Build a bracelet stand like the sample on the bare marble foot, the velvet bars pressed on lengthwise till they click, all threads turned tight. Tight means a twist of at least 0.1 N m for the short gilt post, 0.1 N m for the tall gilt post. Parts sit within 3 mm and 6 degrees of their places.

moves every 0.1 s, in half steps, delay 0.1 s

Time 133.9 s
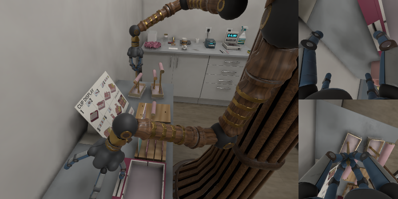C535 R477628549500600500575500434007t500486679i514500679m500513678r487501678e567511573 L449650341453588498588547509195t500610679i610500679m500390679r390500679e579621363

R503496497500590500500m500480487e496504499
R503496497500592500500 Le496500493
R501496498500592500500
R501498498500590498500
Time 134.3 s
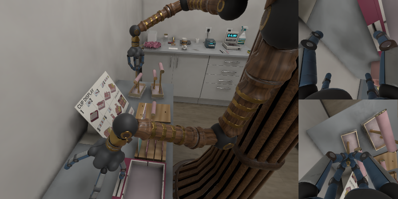C535 R477627549500600500515500401007t500486679i514500678m500513678r487501678e568512573 L449650341453588498588547509195t500610679i610500679m500390679r390500679e579621363

R503496497500590498500e496510499
R503496497500590500500 Le496502493
R503496497502590500500
R503498497500590500500
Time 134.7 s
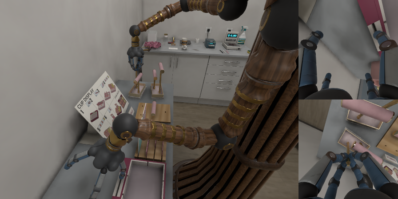C535 R477627549500600499448500415007t500486679i514500678m500513678r487501678e569513573 L449650341453588498588547509195t500610679i610500679m500390679r390500679e579621363

R503496497500590500500e498514499
R503496495500590500500
R501498496500592500500e496508499
R503496495500592500500
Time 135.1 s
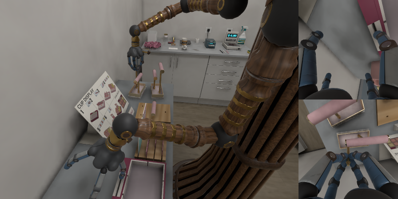C535 R477628549500600500405500468007t500486679i514500678m500513678r487501678e570515573 L449650341453588498588547509195t500610679i610500679m500390679r390500679e580620364

R503496495500592500500e498510499
R503496495500594500500i479498487m500479486r520496487
R503496495500594500500e498512499
R503496495500592500500
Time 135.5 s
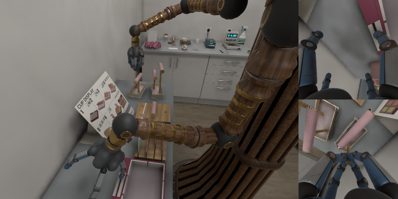C535 R477628549500600500408500539007t500486679i514500678m500513678r487501678e570517573 L449650341453588498588547509195t500610679i610500679m500390679r390500679e580620363

R503496495500562500500e496504499
R503496495500524500500
hold
hold
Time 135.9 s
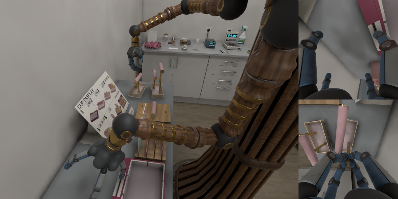C535 R477628549500600500435500576007t500486679i514500678m500513678r487501678e570518573 L449650341453588498588547509195t500610679i610500679m500390679r390500679e579621363

R501496496500506500500
R501496496500514500500t500522486i471499480m500471479r529496480
R503496495500518500500t500524484i468499478m500468477r531496477
R503496495500518500500i468499477m500468476
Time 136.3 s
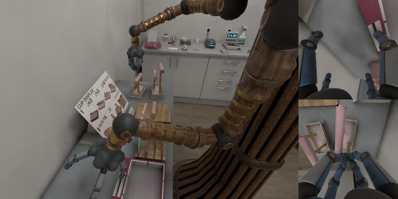C535 R477628549501600500440500580006t500487679i514500678m500513678r488501678e570518573 L449650341453588498588547509195t500610679i610500679m500390679r390500679e579621363

R503496495500518500500
R503496495500518500500
R503496495500518500500
R503496495500518502500
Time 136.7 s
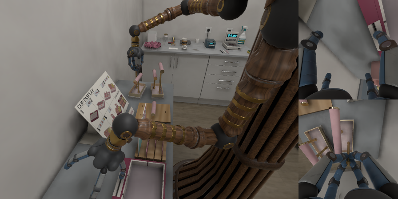C535 R477628549501600500452501588006t500487679i514500678m501513678r488501678e571519573 L449650341453588498588547509195t500610679i610500679m500390679r390500679e579621363

R503496495500518502500
R503494495500518500500e491496498
R501494496500518500500
R501496496500518500500
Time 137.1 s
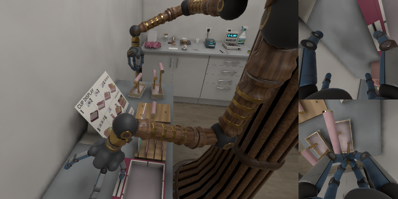C535 R477628549500600500465500594006t500487679i514499678m502513678r488502678e571519573 L449650341453588498588547509195t500610679i610500679m500390679r390500679e579621363

R501494494500518500500
R501494496500518500500i468501477m497468476r530494477
R501494496500518500500
R501494496500518500500
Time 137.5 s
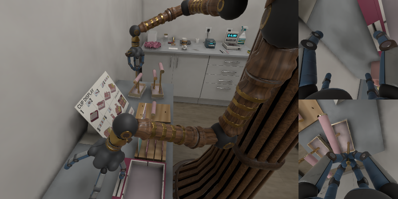C535 R477628549500600499479501598006t500487679i514499678m502512678r488502678e572520573 L449650341453588498588547509195t500610679i610500679m500390679r390500679e579621363

R499494496500518500500
R499494496500518500500
R501494496502518501500
R501494496502518501500i468502477m496468477r530493478
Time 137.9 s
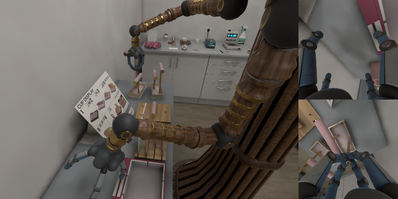C535 R477628549501600499493501600006t500487679i514499678m502512678r488502677e572521573 L449650341453588498588547509195t500610679i610500679m500390679r390500679e579621363

R501494496500520500500e491498498
R501494496500520500500
R501494496500518500500
R501494496500518500500t501524484i468504477m495468476r530492478
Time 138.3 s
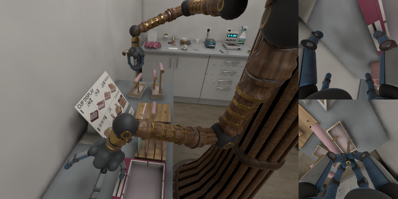C535 R477628549500600500507500600006t500487679i514498678m502512678r488502677e572521573 L449650341453588498588547509195t500610679i610500679m500390679r390500679e579621363

R499496496500520500500
R499494496500520500500
R501494496500520500500t501524484i468505477m494468476r529490478
R501496498500520500500
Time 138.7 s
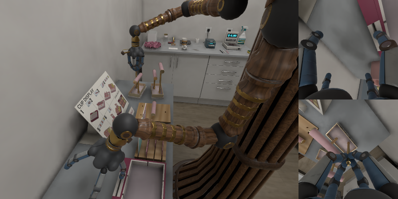C535 R477628549500600499521501598006t500487679i514498678m503512678r489502677e572522573 L450650341453588498588547509195t500610679i610500679m500390679r390500679e579621363

R501494498502520500500e496498499
R501494498502518500500t501524484m493468476
R500496498500512500500
Rt501524484i468507477m492468476r529488478
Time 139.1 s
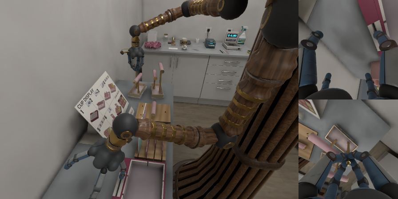C535 R477628549501600500534500594006t500487679i514498678m503512678r489503677e572522573 L449650341453588498588547509195t500610679i610500679m500390679r390500679e579621363

Rt501524484
Rt501524484r529487478
Rt501518488i475504484m493475483r524495484
Rt500506496i491502495m497491495r508496495
Rt500499500i501500500m500501500r499500500
Rt500499500m500501500r499499500
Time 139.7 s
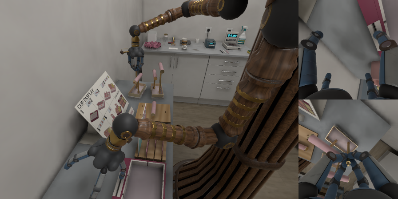C535 R477628549500600499536501593007t500486679i514498678m503513678r488503678e572522573 L449650341453588498588547509195t500610679i610500679m500390679r390500679e579621363

Rt500499500i502500500m500501500r499499500
R501496498t500498500i502500500m500502499r499499499
R501492498t500494499i506501500m500505499r495498499
R501470498t500489499i511502500m498512499r488497499
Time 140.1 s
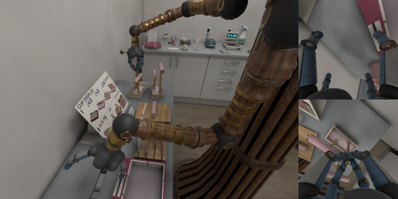C535 R477627549501600499536500593013t500483679i516498678m503516678r484504678e572522573 L449650341453588498588547509195t500610679i610500679m500390679r390500679e579621363

R503446497t500485500i516502500m498516501r481496500e503470503
R502440493500498502500t500484500i518501500m498518501r481498501e503466503
R505446486500494502500t500486501i516501501m499516502r485499502e505472503
R508452459501488504500m499510501e505472503
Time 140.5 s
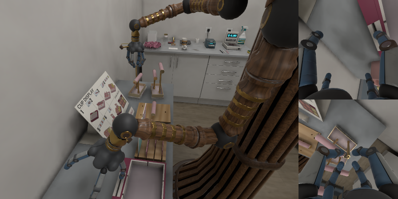C535 R477617548499600500535500594048t500465678i534499678m501533678r465500678e573517574 L449650341453588498588547509195t500610679i610500679m500390679r390500679e579621363

R516458430502480508500t500496500 Le496502493
R525476409502474510500r498500500
R535494399503470512500
R542514395503468512500
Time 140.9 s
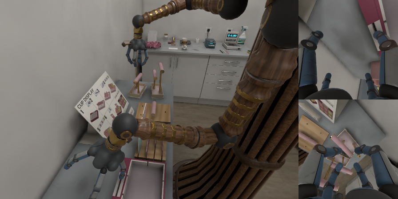C535 R481610533493600501519500598061t500459679i541500679m500540679r460500679e576511575 L449650341453588498588547509195t500610679i610500679m500390679r390500679e579621363

R544524401505466513500e504518501
R545536405505466513500e500524500
R547542408505466513500e500536498
R546548412507466513500e495546497
